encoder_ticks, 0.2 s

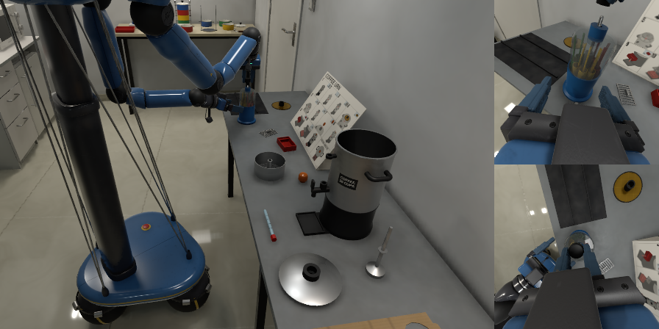R joints -19 37 78 12 -99 -34, 643 31 980, 19 28 -94, 84 -55 0, 27. L joints -27 -3 91 -45 -32 51, 583 51 852, 92 -5 -39, -5 -100 0, 94. Torso joints 685. Base. Camera -358 -1117 1520, 55 62 -56, 76 -65 3
1828,2474,2941,2185,916,1666,27,1738,2015,3089,1535,1685,2623,94,685,0,0,2048

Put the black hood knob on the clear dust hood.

1830,2473,2941,2186,918,1662,0,1738,2015,3089,1535,1685,2623,94,685,0,0,2048
